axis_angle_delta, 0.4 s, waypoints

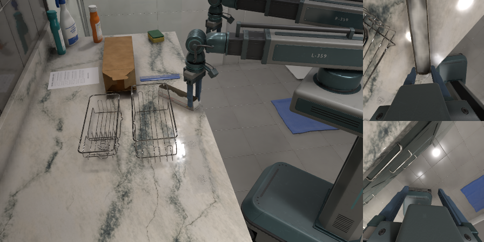R 657 -54 34, 0 0 -100, 0 -100 0, 80. L 473 387 34, 0 -1 -100, -5 -100 1, 37. Camera -34 1176 689, 45 -63 -63, -81 -59 1

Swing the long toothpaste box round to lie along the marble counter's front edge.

right position: 0.0 0.0 0.0; rotation: 0.20 -0.98 -0.01 0.1
left position: -4.0 5.2 0.1; rotation: 0.01 0.00 -1.00 24.4; gripper: 3.4
